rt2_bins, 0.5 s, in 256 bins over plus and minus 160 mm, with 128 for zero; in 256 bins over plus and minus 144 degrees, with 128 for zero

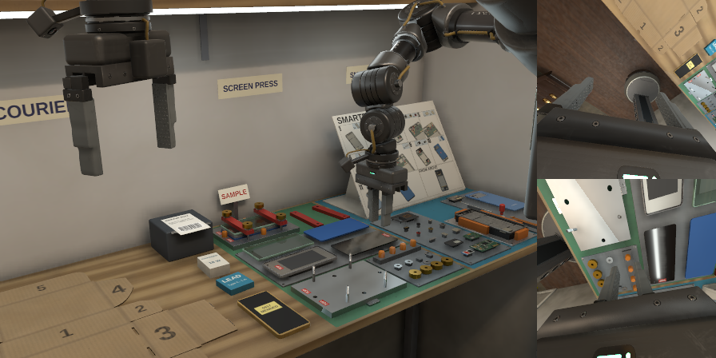R 413 -285 961, 0 0 -100, 86 -50 0, 26. L 516 366 1258, 0 0 -100, 0 -100 0, 110. Base. Camera 133 802 1391, 43 -85 -29, -90 -44 -3

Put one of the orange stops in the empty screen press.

0 127 126 115 128 128 128 196 128 128 128 128 128 128 0 128 128 128
